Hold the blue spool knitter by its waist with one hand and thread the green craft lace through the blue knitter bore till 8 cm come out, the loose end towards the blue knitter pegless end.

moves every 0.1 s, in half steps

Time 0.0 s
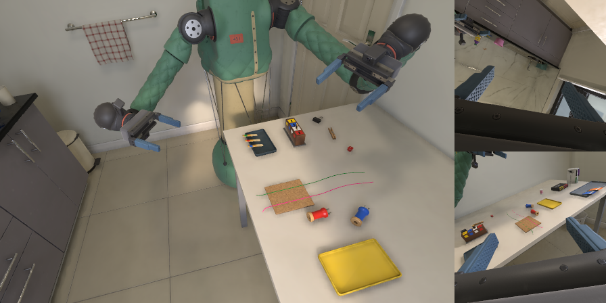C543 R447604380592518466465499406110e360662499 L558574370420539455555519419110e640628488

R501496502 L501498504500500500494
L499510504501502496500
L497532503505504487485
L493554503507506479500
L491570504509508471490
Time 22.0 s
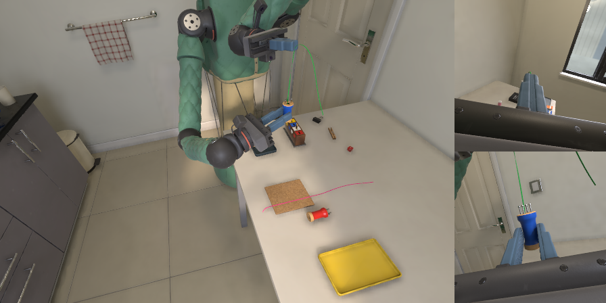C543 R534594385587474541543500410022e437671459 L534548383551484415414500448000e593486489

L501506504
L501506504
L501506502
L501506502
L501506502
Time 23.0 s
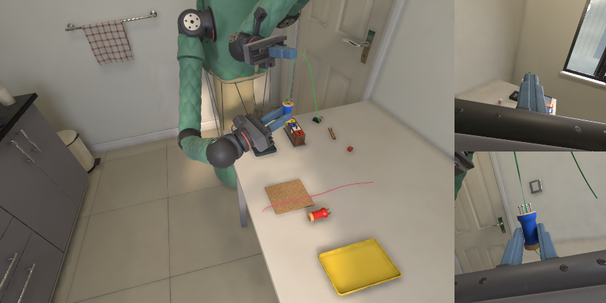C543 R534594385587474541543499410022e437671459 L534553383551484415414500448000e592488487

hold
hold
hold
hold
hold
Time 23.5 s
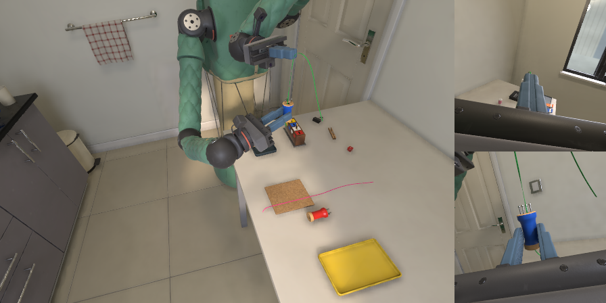C543 R534594385587474541543499410022e437671459 L534553383551484415414500448000e592488487

hold
hold
hold
L501502504
R503496503502500500500 L501510504
L501514504
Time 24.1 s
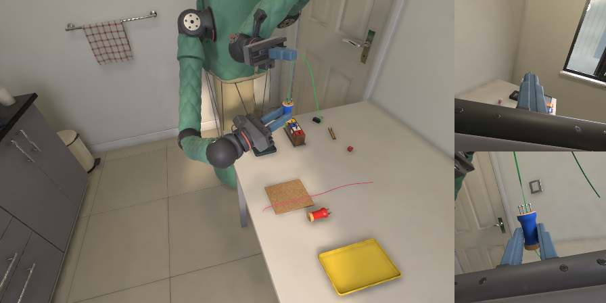C543 R534594385587474541543500410022e437671459 L534554383551484415414500448000e592488486

R501496502 L501518502
L501520502
L501522504
L501524504
L503528505
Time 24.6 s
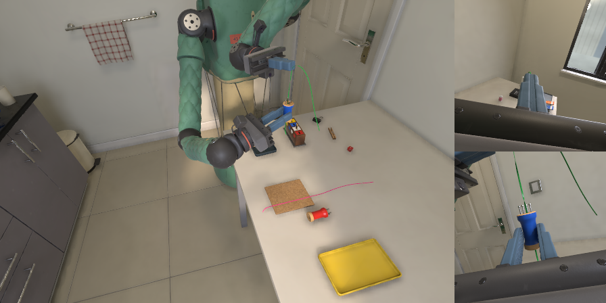C543 R534593385587474541543500410022e437671459 L533560383551484415414500448000e591492483

L503530503
L501530502
L501528502
L501524504
L501518504
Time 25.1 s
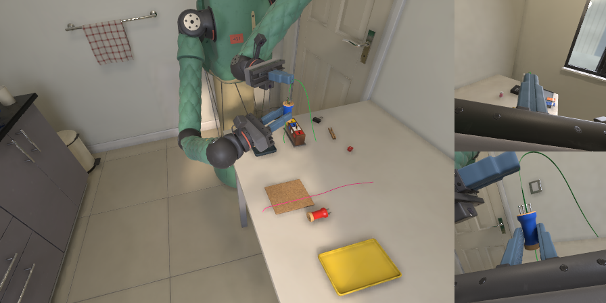C543 R534594384587474541543500410022e437671459 L534569383551484415414500448000e589496480

L501512504
L501504502
hold
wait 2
L501496502500500500530
hold
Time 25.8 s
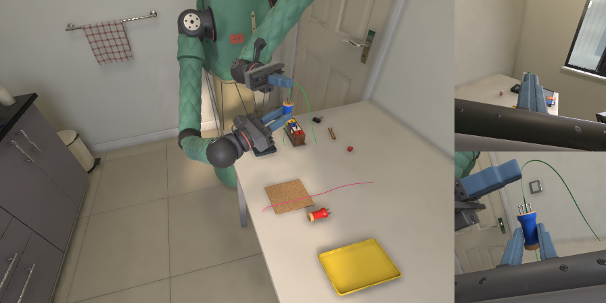C543 R534593385587474541543500410022e437671459 L533571383551484415414500448000e589497479

hold
hold
hold
hold
L498496516
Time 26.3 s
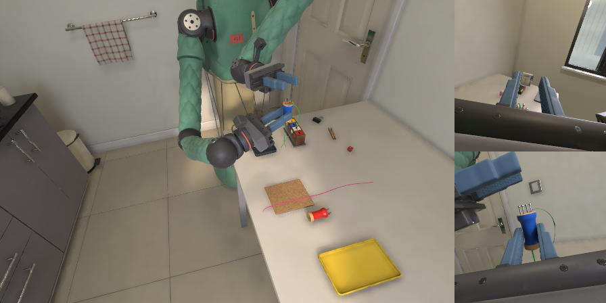C543 R534593385587474541543500410022e437671459 L533571383551484415414500448030e589497479

L494494536
L501488556
L519480570
R503496503497502503500 L541476573
R504498499493504511500 L561472572e560480534
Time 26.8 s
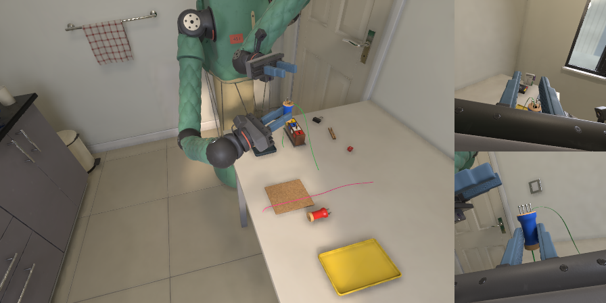C543 R534593385588475541542500409022e437671459 L537568397551484415414500449030e594491485

R503502495489506520500 L570472561
R504508491485508527500 L570472551
R503512488485508529500 L560476541
R501518486485510531500 L555478535
R501524486482510533500 L549484530
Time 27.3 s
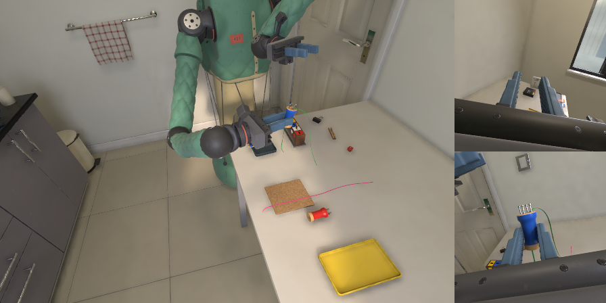C543 R534597381593501536536498407022e426662452 L553562410551484415414500449030e609484497

R501530486482510535500 L540484524
R501534486482510535500 L527490517
R499540485482510533500e476466480
R499542485482510533500e481470483 L503496505
R499546485482510535500
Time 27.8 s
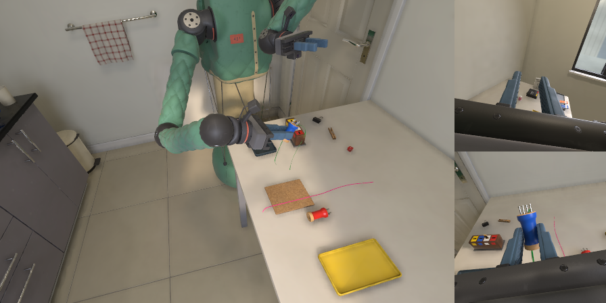C543 R534608377590535525529493405022e417653447 L559560413551484415414500448030e614483501

R499548487482510535500
R500550490484510533500
R501552488484510533500
R503552488482508533500
R503556488482510533500
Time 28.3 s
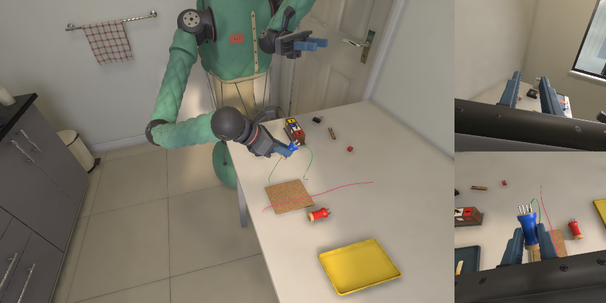C543 R534623373576565509524486404022e411645444 L559560413551484415414500448030e614483501

R502556490482510533500 L501498502
R504556493482510533500e511486488
R504556493482510533500e515490489
R506552493482508533500e518488486
R507552496484510533500
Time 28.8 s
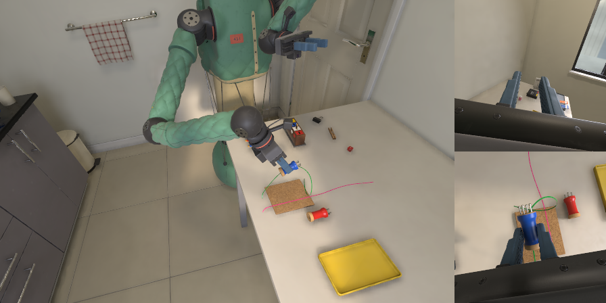C543 R535639370553584491521477405022e411640441 L559560413551484415414500448030e614483501

R509548496485510531500
R509540498485508529500
R510538500489506522500
R516542504493502513500
R516538504497502505500
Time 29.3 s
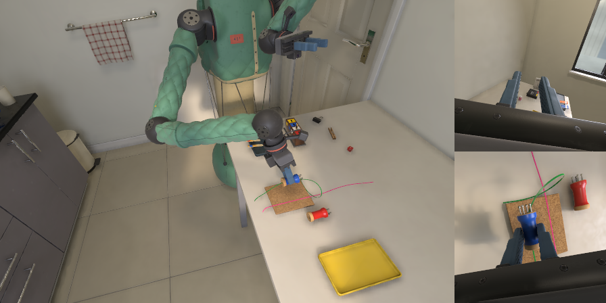C543 R538652369532592479521471407022e415639439 L559560413551484415414500448030e614483501

R514530503
R510518502
R505508503
hold
hold
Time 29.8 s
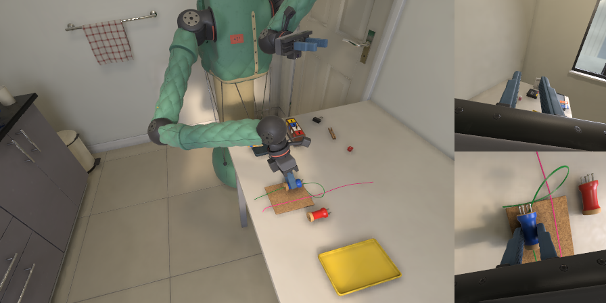C543 R540657369532592478521471407022e416640440 L559560413551484415414500448030e614483501

hold
R501496502500500500515
hold
hold
hold
R499486506
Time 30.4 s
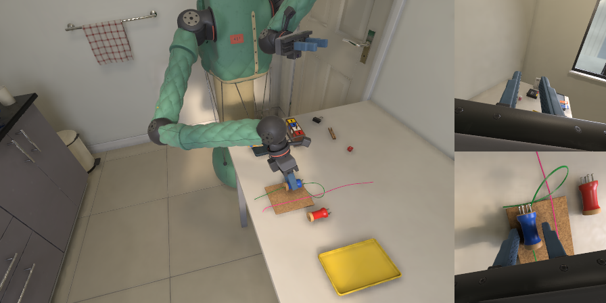C543 R540657369532592478521471407037e416640440 L559560413551484415414500448030e614483501

R492468508
R478446513e493488496
R465428519e482482496
R456422523e472476496
R447422525e464474498
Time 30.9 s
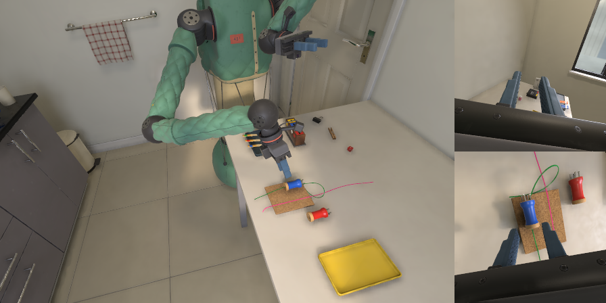C543 R534645372532592478520471407037e411636439 L559560413551484415414500448030e614483501

R444428522e461476501
R448442521
R455456518
R464464514
R477476511
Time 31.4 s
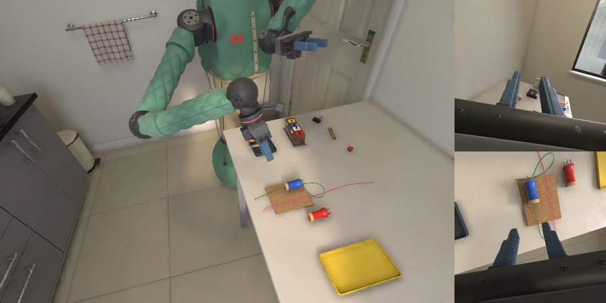C543 R519629377532592478520471407037e400630440 L559560413551484415414500448030e614483501

hold
hold
hold
hold
hold
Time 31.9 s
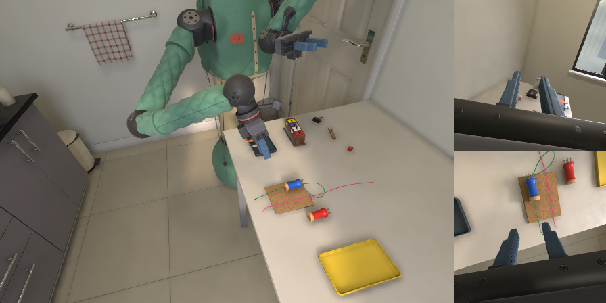C543 R518628378532592478521471407037e398630440 L559560413551484415414500448030e614483501

hold
hold
R501496502
hold
hold
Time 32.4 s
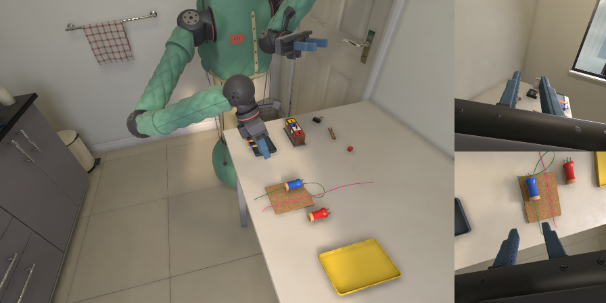C543 R518628378532592478521471407037e398629440 L559560413551484415414500448030e614483501

done
